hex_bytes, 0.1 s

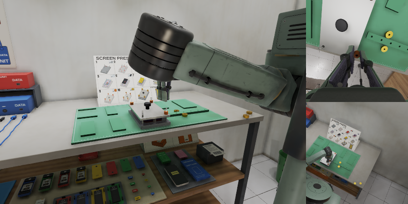R 51 168 664, 0 100 0, 77 0 64, 13. Base. Camera 284, 0 28 96, 100 -1 0

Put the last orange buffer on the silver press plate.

8116D37BF8068147DAEDD800800800
